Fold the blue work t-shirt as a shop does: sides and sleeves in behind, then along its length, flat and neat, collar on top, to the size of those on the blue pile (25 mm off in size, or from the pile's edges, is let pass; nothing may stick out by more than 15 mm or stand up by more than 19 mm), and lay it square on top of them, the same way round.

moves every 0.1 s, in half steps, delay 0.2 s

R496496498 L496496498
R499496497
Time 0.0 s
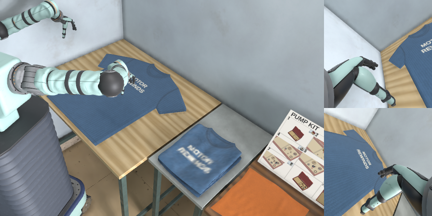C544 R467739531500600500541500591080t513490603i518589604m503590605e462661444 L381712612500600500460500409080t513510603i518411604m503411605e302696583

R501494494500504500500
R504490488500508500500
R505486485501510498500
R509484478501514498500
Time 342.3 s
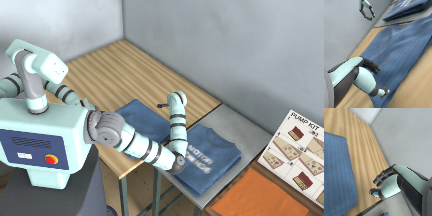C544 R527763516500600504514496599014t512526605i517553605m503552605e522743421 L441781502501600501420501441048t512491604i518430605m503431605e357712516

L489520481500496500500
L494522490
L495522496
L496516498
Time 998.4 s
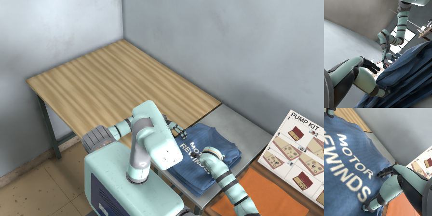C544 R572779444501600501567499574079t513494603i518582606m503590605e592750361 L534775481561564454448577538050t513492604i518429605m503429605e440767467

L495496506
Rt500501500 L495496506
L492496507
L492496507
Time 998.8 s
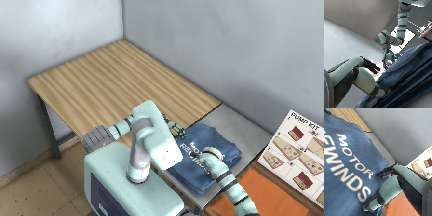C544 R572779444501600501567499574079t513494603i518582606m503590605e592750361 L533775482562564454448577538050t513492604i518429605m503429605e440766468

L493496505
L493494505
L493494505
L493496505
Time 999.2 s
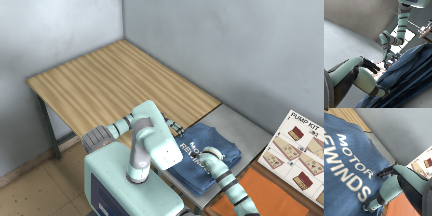C544 R572779444501600501567499574079t513494603i518582606m503590605e592750361 L531775484562564454448577538050t513492604i518429605m503429605e439765468

L493496505
L493494505
L495494506
L495494506
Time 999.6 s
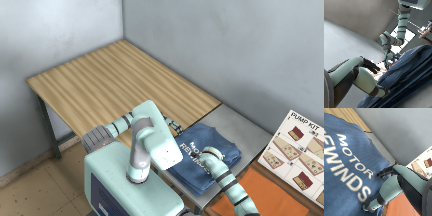C544 R572779444501600501567499574079t513494603i518582606m503590605e592750361 L529774486562564454448577538050t513492604i518429605m503429605e438765469

L493492505
L494492504
L494492504
L496492503
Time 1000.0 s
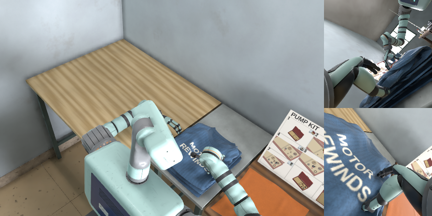C544 R572779444501600501567499574079t513494603i518582606m503590605e592750361 L527773488562564454448577538050t513492604i518429605m503429605e437764470

hold
Ri499496500
hold
hold
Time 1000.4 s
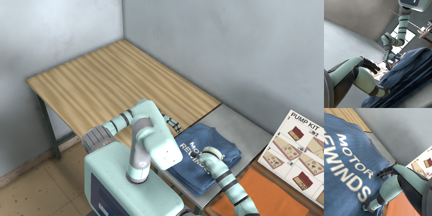C544 R572779444501600501567499574079t513494603i518582606m503590605e592750361 L527772489562564454448577538050t513492604i518429605m503429605e437763470

Ri500495501
Ri500494501
Ri500493502
Rm501501500
Rt501501500i500493501
Ri500493501
hold
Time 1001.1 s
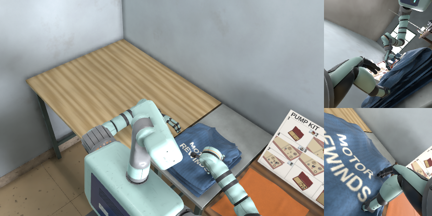C544 R572779444501600501567499575079t513494603i517582606m503590605e592750361 L527772489562564454448577538050t513492604i518429605m503429605e437763470

hold
R499504497i499493501m500501500
Rt500501500
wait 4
Rt499501500
hold
R499502497m500501500 L501494498502500501500
R499500497i500493501 L500492500502498501500t500502500i500498500m500498500
R500498496 L499488502503496504500
R500494496 L499484502503494504500t500504500i500497500m500497500
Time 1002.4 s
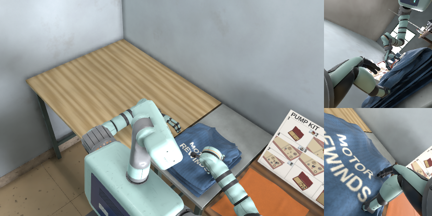C544 R572779444501600501567499574078t513494603i517581606m503590605e592750361 L527772489562565455448576538050t513492604i518429605m503429605e437763470

R499490497 L499478502505492504500
R499486497i500495501 L498476504505490507500t500504500i500496500m500496500e490496502
R500480496t500499501 L498472504505488509500i500497500m500497500
R500478496497498501500t500497501i500499500 L500470504506486510500t500504500i500496500m500496500
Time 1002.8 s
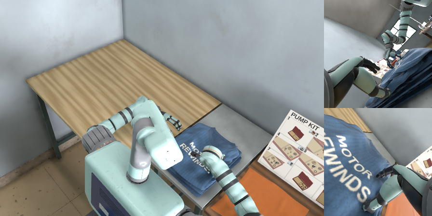C544 R572777444500600501567499574076t513494603i517577607m504590605e592749361 L527769490561568460443573537056t513495604i518427605m503426605e435762471

R499478497t500496500i500507499m500499500 L499468506506486510500
R501476498t500497500i500513498 L501468507505484512500t500504500i500497500m500497500
R501472498i501513498 L504470506506482514500
R499472497499500502500 L505470507505482518500t500504500i500496500m500496500
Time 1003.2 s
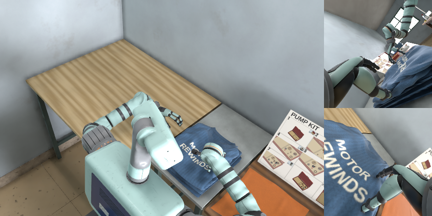C544 R572772443500600499566501575080t513491603i517581606m504590605e593747363 L527762493559576471432565533064t512499604i518422605m503422605e430758473

R499472497498500504500t500499500i500503499 L508472506500480518500i500497500m500497500
R503470499497502505500 L508474506499480520500t500503500i500496500m500496500
R507470499498504508500 L510472507498480521500
R509470500497502510500 L512472508497478523500t500503500i500497500m500496500
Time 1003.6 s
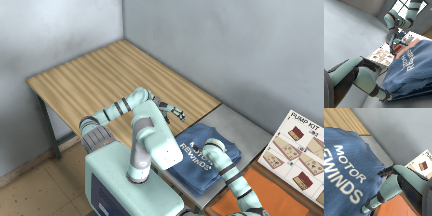C544 R573766444497600498566503575080t513489603i518588605m504590605e594744365 L528757495550584480419554522072t512503604i518418605m503418605e426750477

R512468499497502510500 L513474506498476526500
R515470501496504512500 L513476506498478526500t500503500i500497500m500497500
R519470503496504512500 L514474507499478524500m500498500
R521470502496502512500 L514474507499476524500t500503499i500497499m500497500
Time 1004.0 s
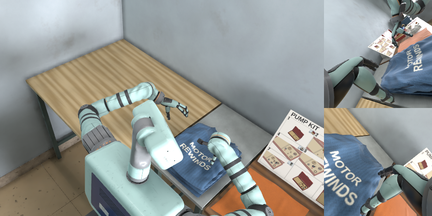C544 R575760444489599496568510573080t513489603i517588605m504589605e596739366 L530752497536592486407537506080t512507604i518414605m503415605e426737484

R521468502496502512500 L513476506498474526500
R521470503496504512500 L513476504497474525500t501503499i500497499m500497500
R521470503496504512500 L513474504493474523500
R520470501497504510500 L511474505488474521500
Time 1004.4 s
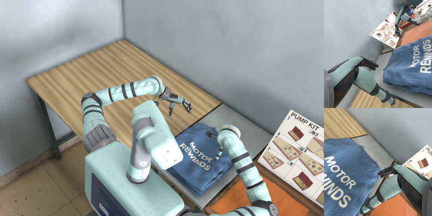C544 R579754445480598493568519571080t513489603i517588605m504589605e598734367 L533748500519598490402518487080t512509603i518413605m503412606e432725490

R518472500497504510500 L511476505485474517500
R517472502496504512500 L511476505483474516500
R516472503496504512500 L512478504483476516500
R516472503496504509500 L510478503485476517500
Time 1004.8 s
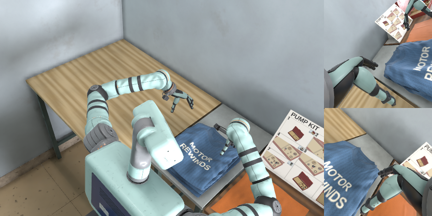C544 R583748446471595491568527568080t513489603i517588605m504589605e599729368 L535743501508598481406501467080t513510603i518411604m503410606e439718493

R515474501496506509500 L510480503486476515500
R513476500497506510500 L510480503484478514500
R513478500498504508500 L508480502484478514500
R513478500498504508500 L508482502487478514500
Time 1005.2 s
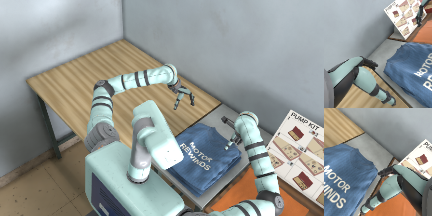C544 R586743447464593489568534565080t513489603i517588605m504589605e600725369 L537740502501596471413486453080t513511603i518411604m503410606e444714494

R513478502498504508500e495492511 L508484502488480512500
R513480502498502508500 L506486501488482512500
R511484501498502508500 L504486500490484511500
R509484500499504506500 L504488500491486509500
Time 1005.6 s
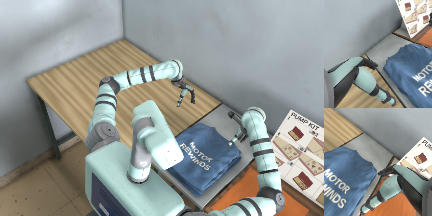C544 R589739448458590489568539562080t513489603i517588605m504589605e600721370 L539737503497591460424472442080t513511603i518411604m503410606e450709495

R509484500498504504500 L504488500491486509500
R509486500498502504500 L504488497492488507500
R505490498500502504500 L504490497494490508500
R505490498500502504500 L503492499495490506500
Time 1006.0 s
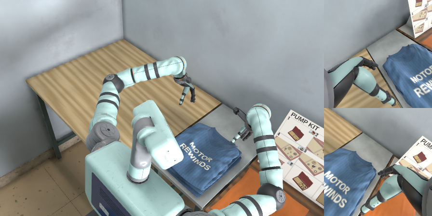C544 R592736449453588488567544560080t513489603i517588605m504589605e600718371 L540734503495588452433462436080t513511603i518411604m503410606e455705495

R505490498 L501492498496492505500
R503492499499500502500 L501494498496494503500
R501494498
L500496496499500502500
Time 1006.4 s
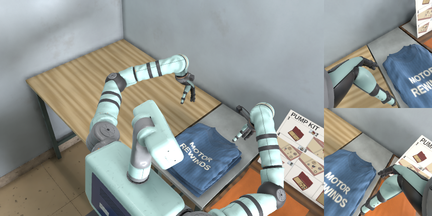C544 R593734449451586488566546559080t513489603i517588605m504589605e600717372 L541733504495585448440456433080t513511603i518411604m503410606e458703495

hold
hold
hold
hold
hold
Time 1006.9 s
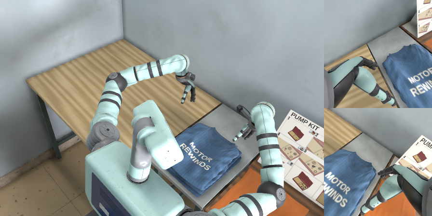C544 R593734449451586488566546559080t513489603i517588605m504589605e599716372 L541733503494585447440455434080t513511603i518411604m503410606e458703495

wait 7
Rt500503501i500498501m500498500
R497498496t500504501m500499500
R495502496501500498500t500513503i500492502m500496500
R494504495502500496500t500504501i500496500m500495500
R490506493501498494500t500504500i500496500m500495500
R488508492502498492500t500502499i500498499m500495500 L499496497
R488510492504498493500i500497499m500495500
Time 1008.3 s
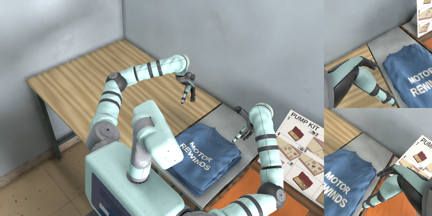C544 R592736449453588488567544560073t513497605i517581606m504584605e600718372 L541733503494585447440455434080t513511603i518411604m503410606e458703495

R487512491504496493500t500503500i500496500m500495500
R484514492503496490500t500504500i500496500m500495500
R482518491504496488500t500505500i500496500m500499500
R480520490504496488500t500513500i500491500m500496500
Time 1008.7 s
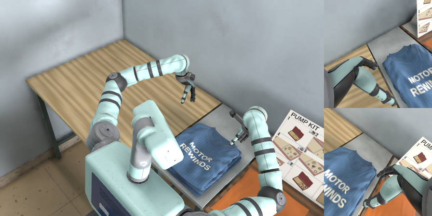C544 R589739448460591489568538562064t513501605i517577605m504579605e600721370 L541733503494585447440455434080t513511603i518411604m503410606e458703495

R478522489504496488500t500503500i500496500m500495500
R476524486504494487500t500502500i500497500e496532494
R476524486504494487500t500501500i500498500m500495500e494534495
R475528488504496487500t500499500i500499500m500498500
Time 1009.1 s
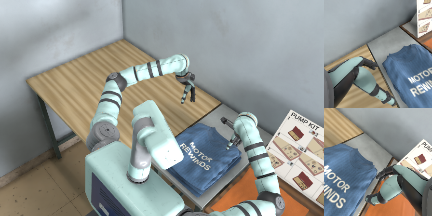C544 R585744446468594491570530565052t513508605i517571605m504574605e600724368 L541733503494585447440455434080t513511603i518411604m503410606e458703495

R473528487504496487500t500507500i500495500m500498500
R471530486504494487500t500501500i500498500m500498500
R469530485505494485500t500504500i500497500m500495500
R468530484505496485500t500508499i500494500
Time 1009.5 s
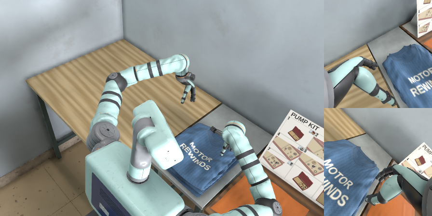C544 R580751444479598493570520569047t513510605i517568605m504571605e599731366 L541733503494585447440455434080t513511603i518411604m503410606e458703495

R465532481504498487500t500501500i500499500m500498500
R465532481504496487500t500505500i500497500m500498500
R468532484504496487500t500497500i500502500m500499500
R475532488504498488500
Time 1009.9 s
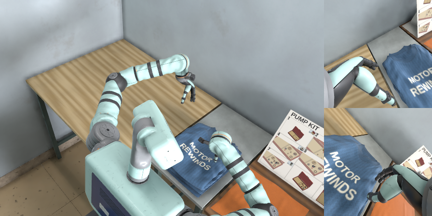C544 R573759441491599497569509572039t513515605i517565605m504567605e598736364 L541733503494585447440455434080t513511603i518411604m503410606e458703495

R485532490504498488500
R492530494
R497530496t500499500i500501500m500501500
R499528497
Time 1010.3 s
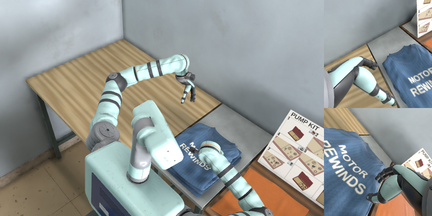C544 R568768439500600499568500573041t513512604i517566605m504566605e595743363 L541733503494585447440455434080t513511603i518411604m503410606e458703495

R499526497t500499500
R499522497
R499520497t500499500i500501500
R499516497
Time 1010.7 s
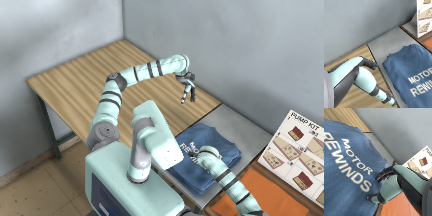C544 R568775439500600499568501573042t513512604i517567605m504567605e594747361 L541733503494585447440455434080t513511603i518411604m503410606e458703495

R499512497t500499500m500501500
R499508497
R499504497
Ri501501500
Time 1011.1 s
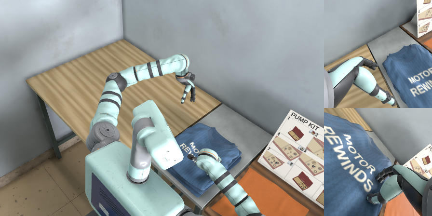C544 R568778439500600499568501573043t513511604i517567605m504568605e593748360 L541733503494585447440455434080t513511603i518411604m503410606e458703495

Rt500498500
hold
Rm499500500
Rt500496500i500503500m499503500
R500500496t500495500i500504500
R500502496t500495500i500504500m500504500
Rt500496500i500504500
R501500498
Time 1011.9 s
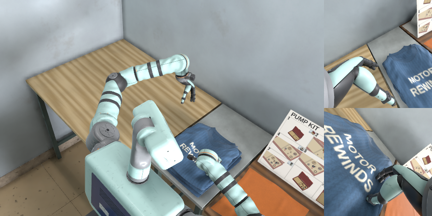C544 R568778439500600500568500573048t513509604i518569605m503570605e593749360 L541733503494585447440455434080t513511603i518411604m503410606e458703495

R501502498t500497500
hold
Ri501503500
R501504498
hold
R499502497500500500500t500498500m500502501
hold
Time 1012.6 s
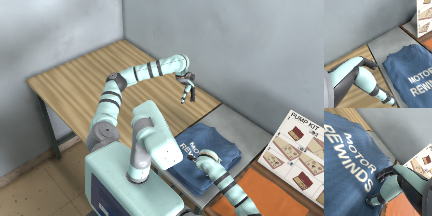C544 R568779439500600500568500573050t513507604i518570605m503571605e593749360 L541733503494585447440455434080t513511603i518411604m503410606e458703495

hold
Ri500504501
Rt500499501
hold
R501504498t500499500
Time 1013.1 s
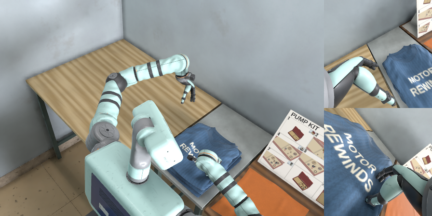C544 R568779439500600500568500573050t513508605i518571606m503571605e593749360 L541733503494585447440455434080t513511603i518411604m503410606e458703495

Rt500500499i500503499m500500501
Rt501508499i500496499m500497499
R501502498t501517498i500490499m500493499
R501498498
R499490497t500508499i500495500m500497500
R499484497t500497500i500502500m500501500
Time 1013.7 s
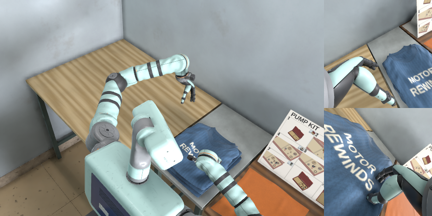C544 R569778439500600500568500573034t513518604i518564605m503566605e593749360 L541733503494585447440455434080t513511603i518411604m503410606e458703495

R499476497t499485501i500511500m500508500
R499470497t500492501i500503500m500501500
R502466496t500490500i500506500m500505500
R501462498500498500500t500497500i500501500m500500501
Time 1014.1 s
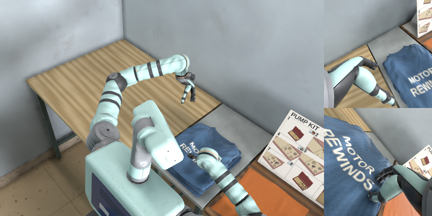C544 R568774439500600500568500573045t513511604i518569605m503570605e594747361 L541733503494585447440455434080t513511603i518411604m503410606e458703495

R501460498500498504500t500493500i500507500m500506500
R504458500498502508500t500498500i500501500m500501500
R512458504495502511500t500494500i500506500m500506500
R521456508496502513500t500498500i500502500m500502500
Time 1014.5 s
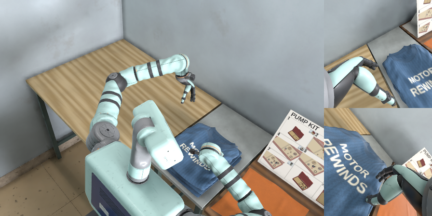C544 R569766439497600499568503573054t513506604i518573605m503573605e596742363 L541733503494585447440455434080t513511603i518411604m503410606e458703495

R529456510495504515500t500493500i500507500m500507500
R534456512494504517500t500498500i500501500m500502500
R536456513496504518500t500493500i500506500m500507500
R536458513496504518500t500498500i500502500m500502500
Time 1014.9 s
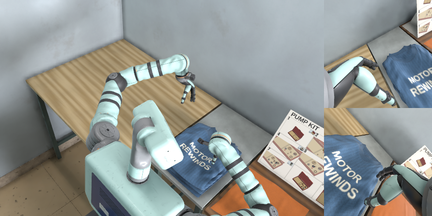C544 R574758441487599495569513572062t513502604i518577605m503577605e598737364 L541733503494585447440455434080t513511603i518411604m503410606e458703495

R532458511495504515500t500493500i500507500m500507500
R529458510495506515500t500498500i500502500m500502500
R527462509497506516500t500493499i500506499m500507500
R527464509497506514500t500497500i500502500m500503500
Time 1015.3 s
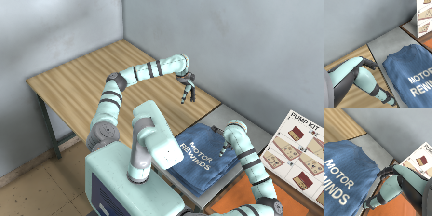C544 R582748445472596491568527568075t513495605i518583605m503583605e600727367 L541733503494585447440455434080t513511603i518411604m503410606e458703495

R526466506496506513500t500494499i500506499m500506500
R524468505496506513500e497482514
R522470506496506512500
R520474505497506510500
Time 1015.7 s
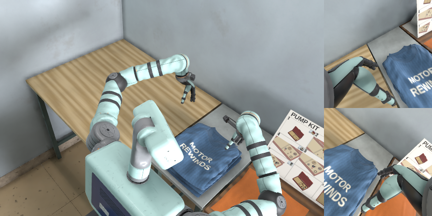C544 R587741447462592490568535564080t513491604i518588605m503588605e601723368 L541733503494585447440455434080t513511603i518411604m503410606e458703495

R516478503498504508500
R513480502498504508500
R511484501499504506500
R509488500498502504500
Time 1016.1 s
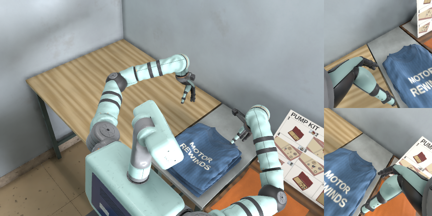C544 R591736448454588489567542561080t512489603i518589604m503589605e600719370 L541733503494585447440455434080t513511603i518411604m503410606e458703495

R507490499
R503492499499500502500
hold
hold
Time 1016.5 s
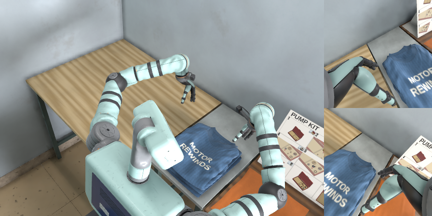C544 R593734449451587488567545559080t512489603i518589604m503589605e600716371 L541733503494585447440455434080t513511603i518411604m503410606e458703495

R500498496
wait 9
R498496495 L497496496
R498492490501500498500 L493494496503500499500
R497490483502498496500 L487490496505502498500
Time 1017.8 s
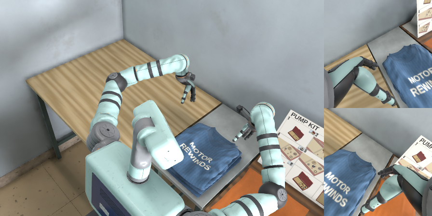C544 R593734449451586488566546559080t512489603i518589604m503589605e600716371 L541733503494585447440455434080t513511603i518411604m503410606e458703495

R496488476503496495500 L480486495505506498500
R497484470505494494500 L474484494506508496500
R496480467505492494500 L470482492508508497500
R496478462504492493500 L468480493508508497500
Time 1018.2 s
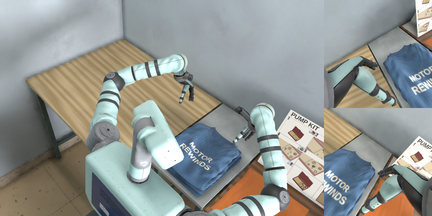C544 R592732445454588489567542561080t512489603i518589604m503589605e603716367 L537731503494587451438458434080t513511603i518411604m503410606e453702495

R495478460504492493500 L465480494508508497500
R495478460504492493500e511500474 L466480492510508498500
R495478460504494491500 L466480492510510498500
R496480462504494491500 L468480493508510497500
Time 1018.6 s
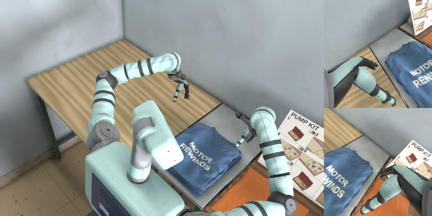C544 R592728437460591490565536567080t512489603i518589604m503589605e606715360 L530728502493590457433464435080t513511603i518411604m503410606e445700494

R495482464504492493500 L470482494508508497500
R497484470501494494500 L474484494508506497500
R496486476500496496500 L478486496505506498500
R497490483501496498500 L486490497503504499500
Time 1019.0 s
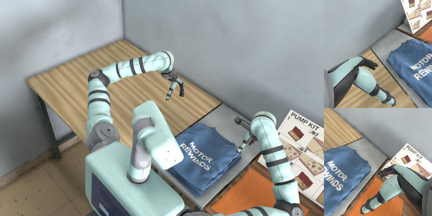C544 R591725430466594491564530571080t512489603i518589604m503589605e608714354 L524725501493593464428470437080t513511603i518411604m503410606e439698493

R499494488 L492494498
R501496494
L497496496
R499496497501500498500
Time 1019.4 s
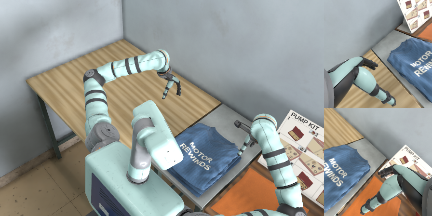C544 R591723427469595491563528573080t512489603i518589604m503589605e609712351 L521723501493594466426472438080t513511603i518411604m503410606e435697492

L499496497
hold
hold
hold
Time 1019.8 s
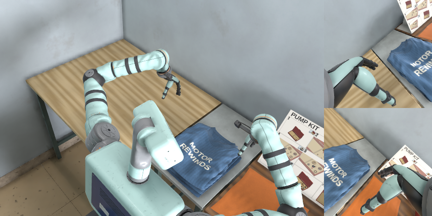C544 R591723427469595491563527573080t512489603i518589604m503589605e609712351 L520723501493594466426472438080t513511603i518411604m503410606e435697492

hold
hold
hold
hold
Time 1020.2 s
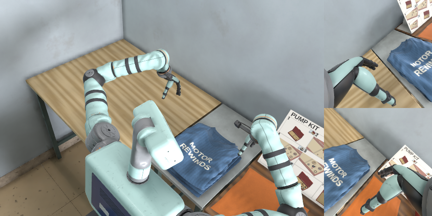C544 R591723427469595491563527573080t512489603i518589604m503589605e609712351 L520723501493594466426472438080t513511603i518411604m503410606e435697492

hold
hold
hold
